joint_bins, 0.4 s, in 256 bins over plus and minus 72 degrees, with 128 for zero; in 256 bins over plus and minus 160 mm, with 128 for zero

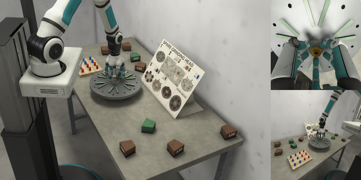R joints -57 41 117 0 21 110, 305 378 114, 0 0 -100, 59 -81 0, 43, tips 0 -30 146, 28 -9 147, 17 24 147, -17 24 146, -28 -9 147. Torso joints 822. Base. Camera 475 -1098 1082, -3 81 -58, 100 5 2

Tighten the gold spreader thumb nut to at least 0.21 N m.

128 128 128 128 129 48 70 128 128 128 128 128 128 128 128 128 128 128 128 128 128 128 128 128 128 128
